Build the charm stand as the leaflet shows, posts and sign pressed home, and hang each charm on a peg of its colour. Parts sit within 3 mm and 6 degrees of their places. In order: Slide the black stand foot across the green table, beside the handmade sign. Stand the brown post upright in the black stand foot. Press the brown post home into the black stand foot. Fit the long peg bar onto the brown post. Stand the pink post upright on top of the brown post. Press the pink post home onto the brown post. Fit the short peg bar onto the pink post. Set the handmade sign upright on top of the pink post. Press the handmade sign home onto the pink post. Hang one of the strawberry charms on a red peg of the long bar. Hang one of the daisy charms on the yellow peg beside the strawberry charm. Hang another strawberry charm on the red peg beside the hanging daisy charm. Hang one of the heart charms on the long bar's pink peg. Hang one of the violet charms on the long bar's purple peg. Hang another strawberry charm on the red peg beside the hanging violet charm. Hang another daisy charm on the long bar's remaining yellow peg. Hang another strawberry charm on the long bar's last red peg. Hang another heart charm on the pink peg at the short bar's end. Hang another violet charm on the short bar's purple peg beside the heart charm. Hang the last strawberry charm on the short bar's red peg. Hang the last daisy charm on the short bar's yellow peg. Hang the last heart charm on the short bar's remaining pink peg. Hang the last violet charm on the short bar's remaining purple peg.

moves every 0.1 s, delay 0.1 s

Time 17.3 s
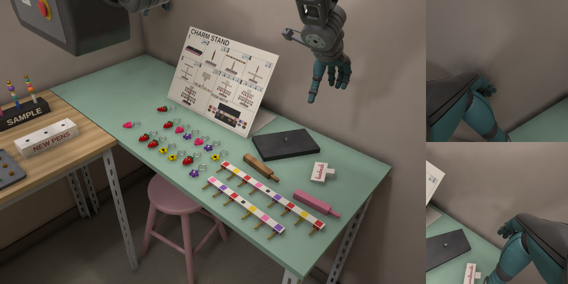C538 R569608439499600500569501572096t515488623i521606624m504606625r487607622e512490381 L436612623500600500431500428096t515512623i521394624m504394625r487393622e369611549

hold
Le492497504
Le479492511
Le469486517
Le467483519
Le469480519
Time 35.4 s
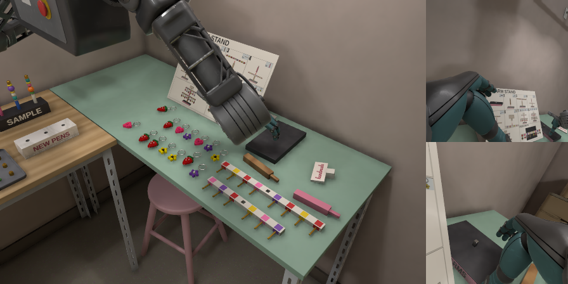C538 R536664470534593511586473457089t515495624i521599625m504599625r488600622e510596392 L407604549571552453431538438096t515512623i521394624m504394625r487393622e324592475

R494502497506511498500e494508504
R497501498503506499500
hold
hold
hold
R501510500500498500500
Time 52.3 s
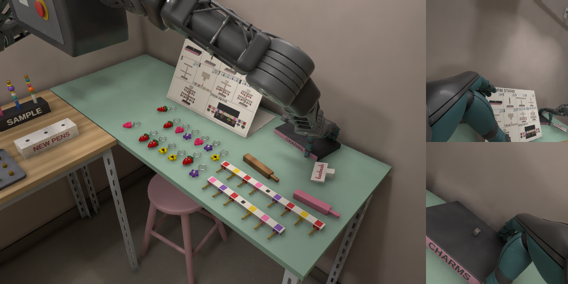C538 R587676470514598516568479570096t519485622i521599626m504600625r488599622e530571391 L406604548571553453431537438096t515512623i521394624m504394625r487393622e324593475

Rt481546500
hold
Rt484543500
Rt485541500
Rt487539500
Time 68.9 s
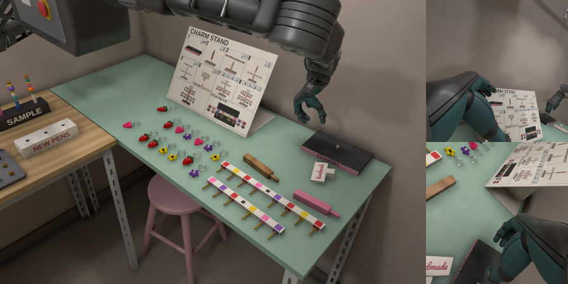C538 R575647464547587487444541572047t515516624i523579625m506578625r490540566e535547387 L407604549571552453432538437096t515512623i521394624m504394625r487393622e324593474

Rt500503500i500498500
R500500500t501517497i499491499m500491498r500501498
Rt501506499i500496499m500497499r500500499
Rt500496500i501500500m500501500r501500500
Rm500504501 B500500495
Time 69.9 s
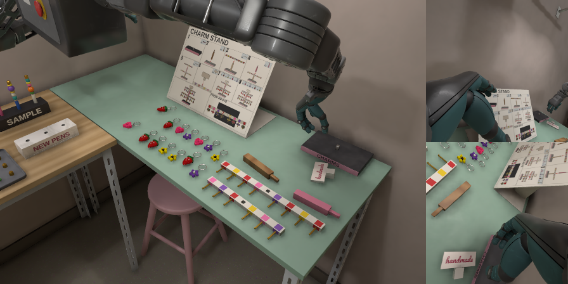C538 R573646442544588481454541579042t515518624i524575626m506575625r490540566e524547371 L419604548564552444424538447096t515512623i521394624m504394625r487393622e327593486

B500500445
B500500461
B500500481
hold
hold
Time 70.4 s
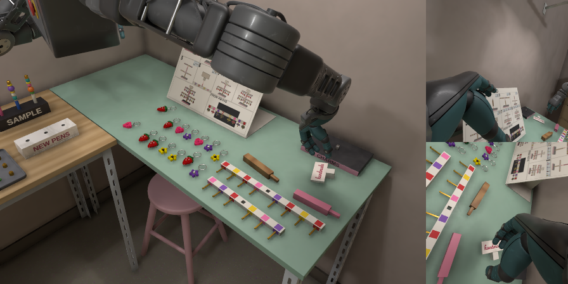C538 R570646423542588476464540584042t515518624i524575626m506575625r490540566e512547358 L429604547557552437418538457096t515512623i521394624m504394625r487393622e330593496

hold
hold
hold
R497503500502504502500
R494506500504508504500
R491509499506512506500
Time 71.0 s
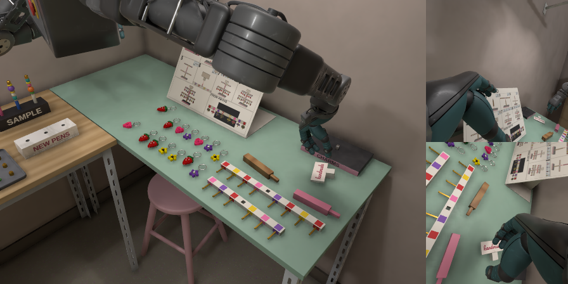C538 R569647424539589476466539586042t515518624i524575626m506575625r490540566e512547358 L429604547558552437418538456096t515512623i521394624m504394625r487393622e330593496

R489511499508514507500
R488512500509515508500
R488512500509515508500
R488512501508515508500
R488512500508516508500
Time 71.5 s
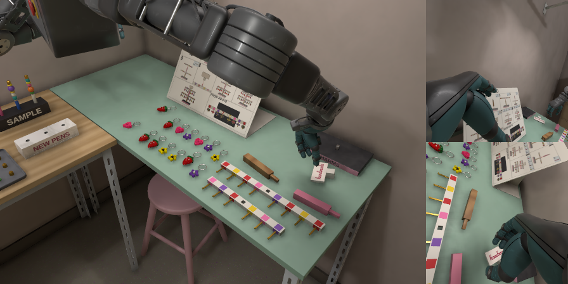C538 R563652424522596481484523596042t515518624i524575626m506575625r490540566e511548357 L429604547558552437418538456096t515512623i521394624m504394625r487393622e330593496

R487511501508516509500
R487511501508516509500
R487510502508515508500
R487510502508515508500
R487509503508515509500
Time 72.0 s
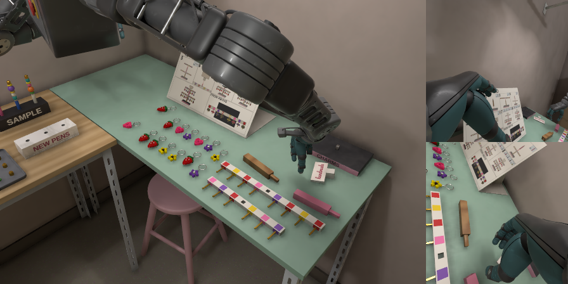C538 R556658425504599491509509599042t515518624i524575626m506575625r490540566e509549355 L429604547558552437418538456096t515512623i521394624m504394625r487393622e330593496

R487509503508516509500
R487509504507516509500
R487508504507516508500
R488507505507516508500
R488506505507516508500
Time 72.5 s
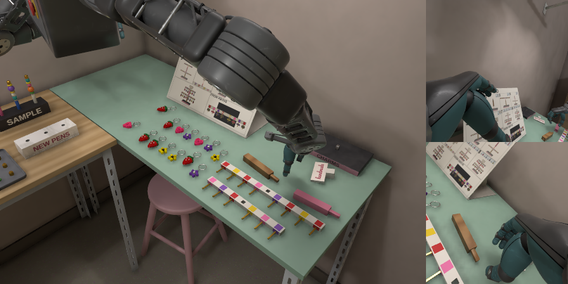C538 R549662427488599505536500593042t515518624i524575626m506575625r490540566e508551354 L429604547558552437418538456096t515512623i521394624m504394625r487393622e330593496

R488505506507516509500
R488504506507516509500
R489502506506517508500
R489501507506517508500
R490499509505517508500
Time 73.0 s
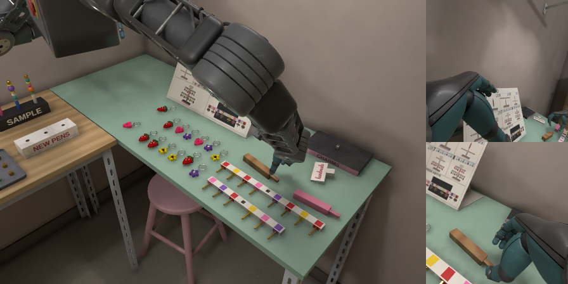C538 R542664431477595521561497579042t515518624i524575626m506575625r490540566e506552353 L429604547558552437418538456096t515512623i521394624m504394625r487393622e330593496

R492498509505516508500
R495496509504513506500
R496497506503510505500
hold
R500499501501502501500
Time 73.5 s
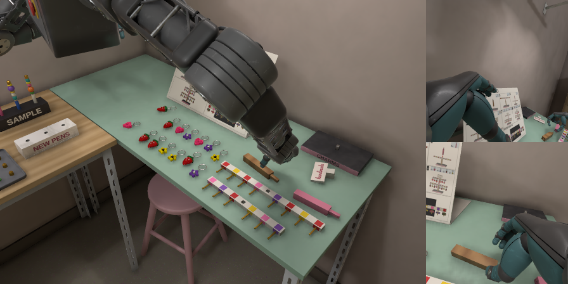C538 R539663435473590533578500563042t515518624i524575626m506575625r490540566e504553351 L429604547558552437418538456096t515512623i521394624m504394625r487393622e330593496

hold
hold
hold
R495506507
R491513513
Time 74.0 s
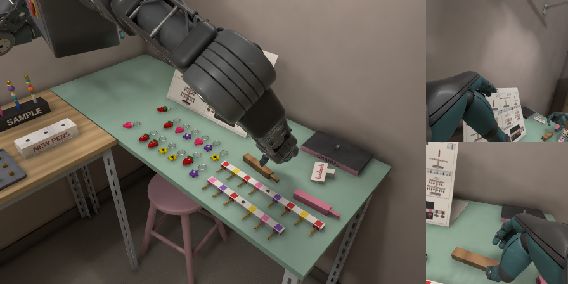C538 R539663435473590534578500562042t515518624i524575626m506575625r490540566e503554351 L429604547558552437418538456096t515512623i521394624m504394625r487393622e330593496

R487520518
R489521517
R493520512
R497518506
R500516501
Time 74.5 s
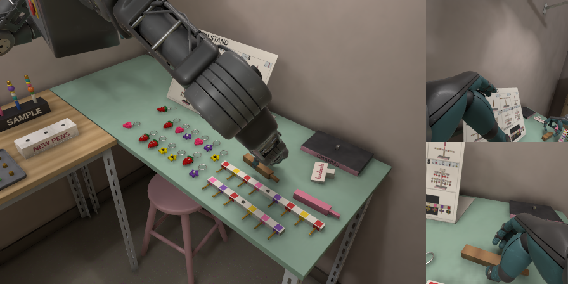C538 R534672443473590534578500562042t515518624i524575626m506575625r490540566e503565355 L429604547558552437418538456096t515512623i521394624m504394625r487393622e330593496

R500515500
R500509500
R499504500
hold
Rt500505501i500493500m500495501
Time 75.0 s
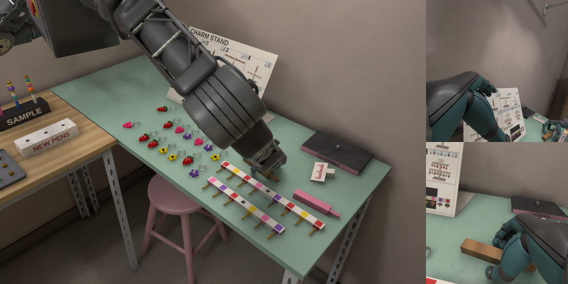C538 R534677443473590534578500562042t515518624i524575626m506575625r490540566e502569356 L429604547558552437418538456096t515512623i521394624m504394625r487393622e330593496

Rt500511501i500487500m500489501
Rt500512500i500487499m500489500
Rt500508500i500493500m500492500
Rt500505500i500497500m500495500
Rt501507498i499495499m499497499
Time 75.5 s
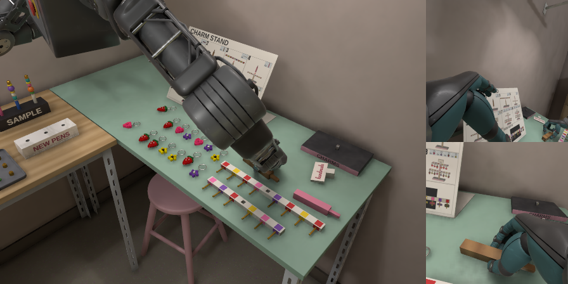C538 R535677443473590534578500562020t515529625i524563626m507564625r490540566e502569356 L429604547558552437418538456096t515512623i521394624m504394625r487393622e330593496

Rt502524491i498487495m499490495r500500497
Rt504536483i497481492m499484492
Rt504532486i497483493m499486494r500500497
Rt504532486i497481493m499485494r500500497
Rt504531487
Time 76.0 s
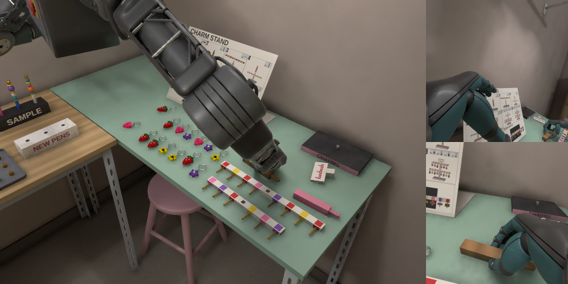C538 R534677443473590534578500562016t515532624i523562625m506563624r490540562e502569356 L429604547558552437418538456096t515512623i521394624m504394625r487393622e330593496

Rt504529488i498482494m499486495r500500497
Rt504526489i498484494m499488495r500501497
Rt503523491i498486495m499489496
R499495499t503520493i498488496m500491497r500501497
R499484499t503519494i498489496m500492497
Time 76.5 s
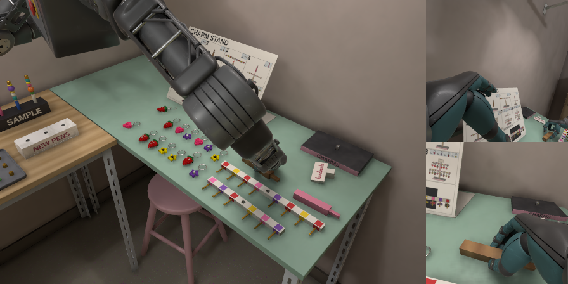C538 R534676443473590534578500562016t515531624i524561626m506563625r490541558e502568355 L429604547558552437418538456096t515512623i521394624m504394625r487393622e330593496

R500473494498499498500t502515496i498490497m500494498r500501498
R500469484494499494500t502512496i498492497m499495498
R500470476491499490500t502514496r500501499
R502473475488498487500
R508476480487498486500t503520494i498489497m500492497
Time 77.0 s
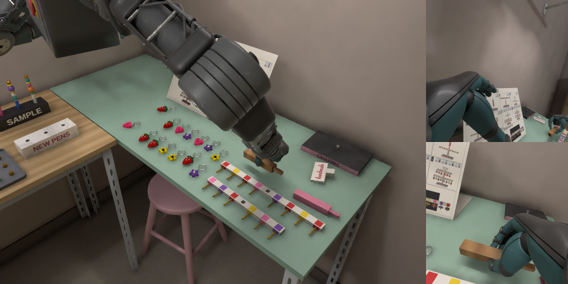C538 R535663434484596523577498564017t515530624i524562625m506563625r490543556e501553349 L429604547558552437418538456096t515512623i521394624m504394625r487393622e330593496

R514479486487498485500t504526490i498486495m500489495
R517483492486498486500t504529489i498484494m499488495
R520485498486498486500t504528489
R523487504486499486500t503520493i498488496m499492497
R525489507486499486500t503518494i498489496m500493497
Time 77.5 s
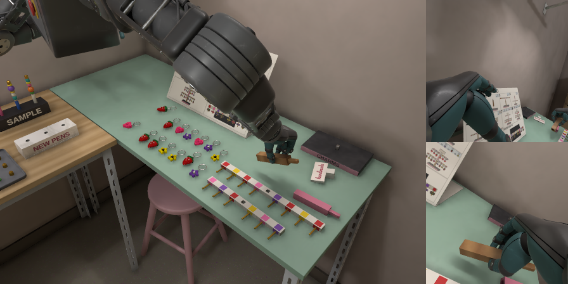C538 R545654430509600499574494567016t515530624i524561626m506562625r490543555e501548348 L429604547558552437418538456096t515512623i521394624m504394625r487393622e330593496

R527491511485499486500t503517495i498490497
R529493514485499486500m500494498
R531495517485499486500e509532516
R532496520486499486500t502517495e508537520
R533498522486499487500t502518494i498489496m499493497
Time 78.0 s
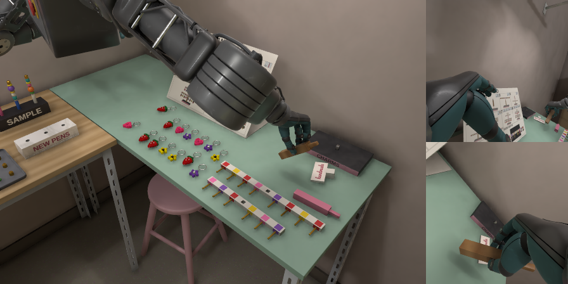C538 R561651436533591475571494570017t515530624i524562626m507563625r490543555e505562355 L429604547558552437418538456096t515512623i521394624m504394625r487393622e330593496

R533499524485499487500t502520494i498488496m499492497
R534500526485499486500t503522492i498487495m499491496
R535501528485499486500t503523492
R535503530485499486500m500491496
R536504532485499486500t503524491i497486495
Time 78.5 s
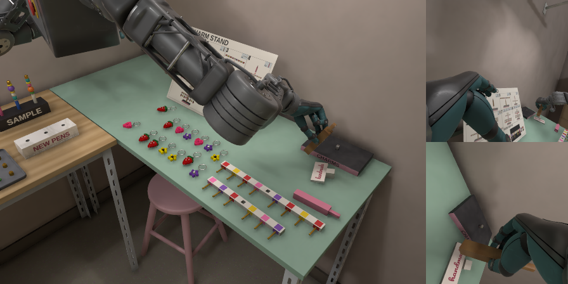C538 R579650449552572454569496573016t515530624i524561625m506562625r490543555e511580373 L429604547558552437418538456096t515512623i521394624m504394625r487393622e330592496

R535505533485499487500m500490496e512524551
R535506533485498487500e512519554
R533505531487498488500t504525491
R526506525489499491500
R516504516493499494500
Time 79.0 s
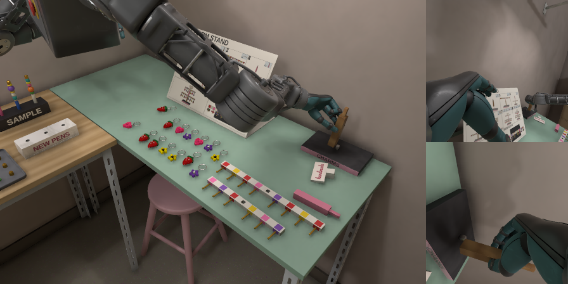C538 R596652464566547441567500574016t515530624i523562626m507562625r490543555e515590399 L429604547558552437418538456096t515512623i521394624m504394625r487393622e330593496

R507502507t503523492m499491496
Rt502520494i499488496m499492497
Rt502516496i499490497m500494498
Rt502516495
R501501500t502516495m500495498
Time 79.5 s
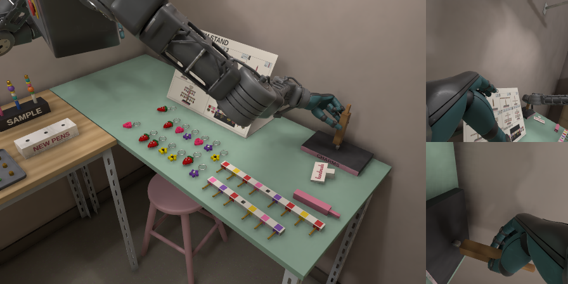C538 R598652466567544440566500575017t515530625i524562626m507562625r490543555e515590402 L429604547558552437418538456096t515512623i521394624m504394625r487393622e330593496

R502504499501500500500t502515496
R504506498502499499500t502514496i499491497
R503505498
hold
R500503500
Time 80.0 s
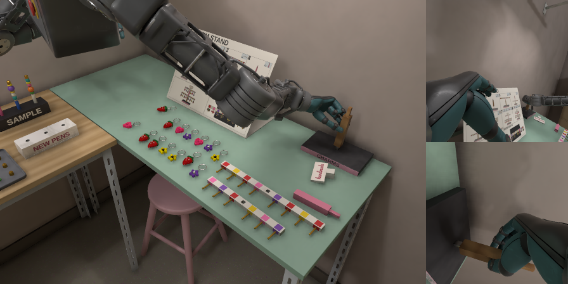C538 R599654465568544442566498575017t515530625i524561626m507563625r490543555e515591402 L429604547558552437418538456096t515512623i521394624m504394625r487393622e330593496

R500505501
R500507501
R500506500
R500504500
R499502500
